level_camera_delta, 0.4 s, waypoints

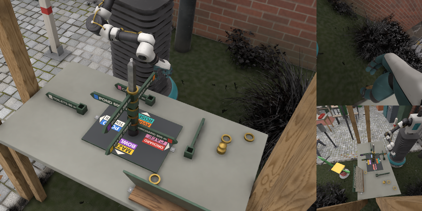R 70 1124 1263, 4 100 -7, 92 -1 39, 42, tips 15 19 124, 23 75 125, 6 75 125, -10 40 66, -22 39 59. Base. Camera 1187, 3 73 68, 100 -4 0

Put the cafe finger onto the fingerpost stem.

R396482441496448483499t500500500i500500500m500500500r500500500l501501500 B500500500
